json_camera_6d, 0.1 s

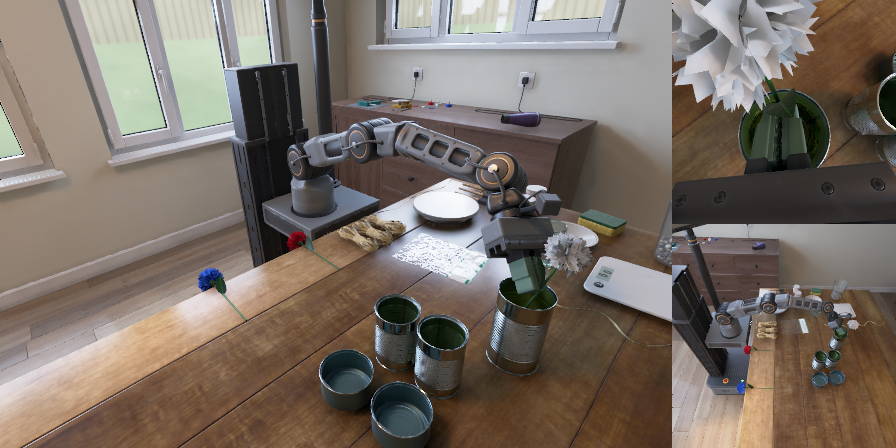R 303 94 569, 8 94 -34, -98 1 -20, 3. Camera 1284, -5 -88 -47
{"arm": {"position": [0.303, 0.094, 0.569], "rotation": [0.187, -0.353, -0.917, -0.979, 0.008, -0.203], "gripper": 0.003}}

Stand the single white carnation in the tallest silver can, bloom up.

{"arm": {"position": [0.304, 0.102, 0.573], "rotation": [0.193, -0.343, -0.919, -0.978, 0.003, -0.207], "gripper": 0.027}}
